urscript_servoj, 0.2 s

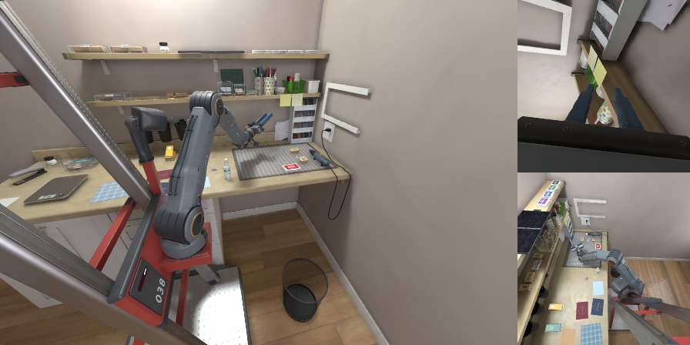R joints -62 37 98 28 -75 -36, 593 676 1060, 76 49 42, -44 87 -23, 42. Torso joints 418. Camera 262 -495 1351, 19 84 -51, 97 -22 -1
servoj([-1.0908, 0.6386, 1.7118, 0.4821, -1.3046, -0.6299])
rq_move(171)
set_torso([0.418])

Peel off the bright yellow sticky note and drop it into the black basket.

servoj([-1.1036, 0.7047, 1.6065, 0.5456, -1.3434, -0.6765])
